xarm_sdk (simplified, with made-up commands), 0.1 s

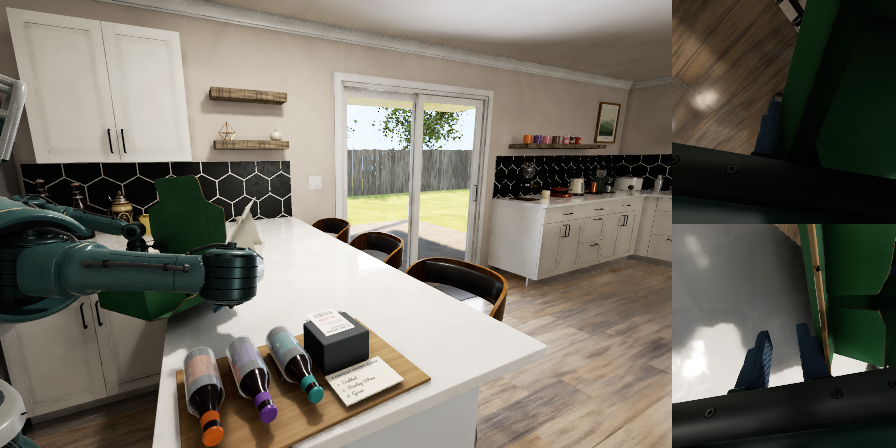R 429 -167 67, 1 71 -71, 1 71 71, 26. L 468 255 22, 0 -7 -100, 1 -100 7, 9. Base. Camera -129 -878 466, 86 47 -20, 48 -88 -1
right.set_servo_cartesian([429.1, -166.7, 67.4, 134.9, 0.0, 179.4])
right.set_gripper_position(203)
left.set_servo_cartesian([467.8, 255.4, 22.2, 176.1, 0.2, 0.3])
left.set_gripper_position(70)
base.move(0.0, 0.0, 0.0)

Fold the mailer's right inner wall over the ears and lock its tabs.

right.set_servo_cartesian([430.2, -140.5, 95.4, 135.0, -0.1, 179.5])
right.set_gripper_position(396)
left.set_servo_cartesian([467.8, 254.8, 22.2, 179.0, 0.2, 0.4])
left.set_gripper_position(0)
